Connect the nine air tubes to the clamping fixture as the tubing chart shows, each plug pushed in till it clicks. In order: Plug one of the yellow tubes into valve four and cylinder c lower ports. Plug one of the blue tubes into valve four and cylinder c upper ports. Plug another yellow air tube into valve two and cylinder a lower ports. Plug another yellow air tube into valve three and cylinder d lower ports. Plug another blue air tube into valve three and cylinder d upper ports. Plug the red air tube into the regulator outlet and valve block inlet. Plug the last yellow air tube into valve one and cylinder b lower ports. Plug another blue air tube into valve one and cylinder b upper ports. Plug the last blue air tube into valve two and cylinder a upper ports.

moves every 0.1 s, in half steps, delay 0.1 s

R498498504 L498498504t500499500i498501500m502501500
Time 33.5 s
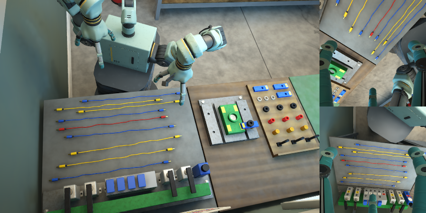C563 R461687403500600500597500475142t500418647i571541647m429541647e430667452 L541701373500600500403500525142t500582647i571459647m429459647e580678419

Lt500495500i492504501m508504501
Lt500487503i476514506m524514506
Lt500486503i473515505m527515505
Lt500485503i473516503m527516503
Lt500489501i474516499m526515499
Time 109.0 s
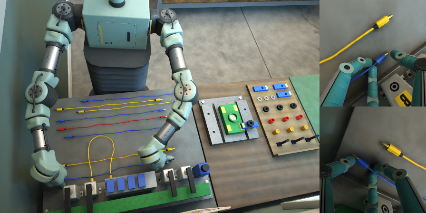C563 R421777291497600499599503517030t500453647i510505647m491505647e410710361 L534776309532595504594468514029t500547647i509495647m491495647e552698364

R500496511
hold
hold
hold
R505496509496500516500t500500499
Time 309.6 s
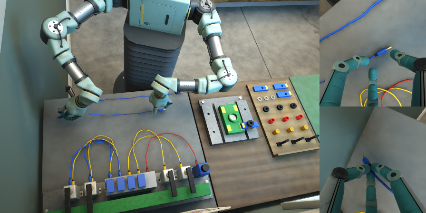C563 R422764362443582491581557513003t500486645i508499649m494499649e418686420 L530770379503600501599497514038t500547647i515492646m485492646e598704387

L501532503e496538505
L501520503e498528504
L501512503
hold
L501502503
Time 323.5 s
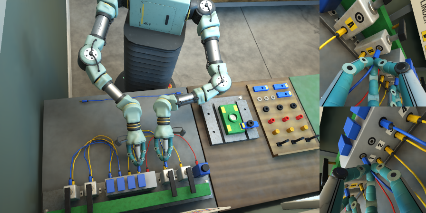C563 R507757305516553416490585552003t500486645i508500649m494499649e451705405 L536757311505543410502410457001t500510646i508498648m493498648e597717389

L507494494
Rt500502499i483495491m515496492
hold
Rt500503499i481494490m517495491
Rt500504498i480494489m518494490
Rt500505498i479493488m519494489
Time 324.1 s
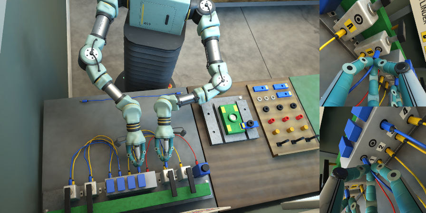C563 R506757304516553417490585552003t500487645i508500649m494499649e452705404 L536756310505543410502410457001t500510646i508498648m493498648e598717389

R502498496i478492487m520493487 L502498494
R503498493t500506497i477492486m521492487 L502500490i487505494
R503498488t500507497i476491485m522492486 L504498484
R503496482t500508496i475491484m523491485 L505496483
R503494477i474490483m524491484 L509494478
R503492473t500508496i473489482m525490483 L513494473
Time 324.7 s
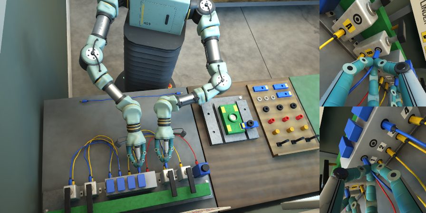C563 R507757304516553417490585552002t500488644i508500649m494499649e454705404 L536756309505543410502410457001t500510645i508498648m492498649e597716388

R502494470t500508496m526489482 L515494469
R502494468 L516492466
R502492470 L516492466
hold
R500494474 Lt500498499i488507493m514507493
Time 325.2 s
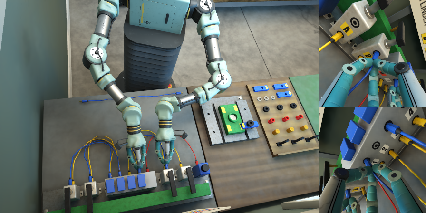C563 R507756302516553417490585552000t500492642i508503650m493502649e457705403 L537756307505543410502410457001t500508645i507496648m492497649e597716388

Lt500497499i487508492m515508492
Li486509491m516509491
Lt500496498i485509491m517509490
Lt500495498i483510491m518510490
Lt500495497i482511489m519510489
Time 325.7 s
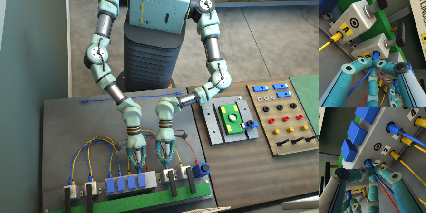C563 R507756301516553417490585552000t500494640i505508650m495506650e458704403 L537756307504544410502410456000t500507644i507495648m492496648e597715388

R499500491 L509498484t500494497i481511489m520511488
R497502503 L504500495t500493496i480512487m521512487
R496504514 L500502504t500494497i480512488
R496506520 L497502512t500498499i486508492m516508492
R497504518 L497502512t500499500i488507494m513506494
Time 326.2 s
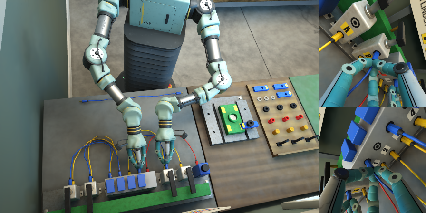C563 R507756301516552416490585551000t500493640i503508649m495505650e456705403 L537756307505543410502410457000t500507644i507496648m492497648e597716388

R498502514
hold
Rt500505498i484486486m522491485 Li487506492m515506492
Rt500501500i489489491m517494490 L498498504t500496498i486507492m516506491
Rt500499502i492491494m514496493 Lt500495498i484507491m517507491
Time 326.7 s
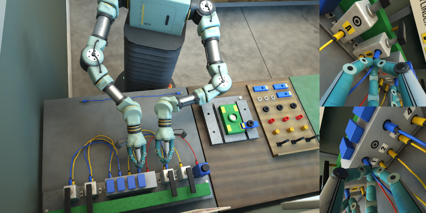C563 R507757302516552416490585551000t500489643i501504648m493499649e454705404 L537756308505543410502410457000t500509645i507497649m492498649e597717388

Rt500499501 Lt500494497i483508490m518508489
Lt500505499i497500497m504500497
Rm514498493 Li503496500m497496500
Lt500505499
R498496506 Lt500508501i503496500m497495500
